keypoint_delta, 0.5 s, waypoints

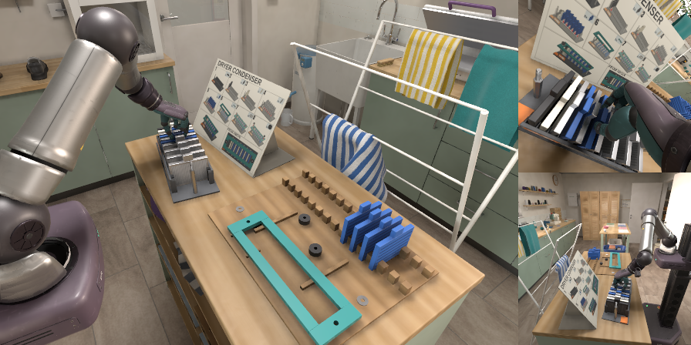R -270 530 939, 0 100 -1, 93 0 37, 16, tips 15 24 124, 15 66 126, 7 45 62, -10 43 56, -22 42 51. Base. Camera 639, 0 59 81, 100 0 0

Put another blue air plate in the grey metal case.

R566448456486500495512500506t500491500i500511500m500499508r500498505l500498504 B500500500
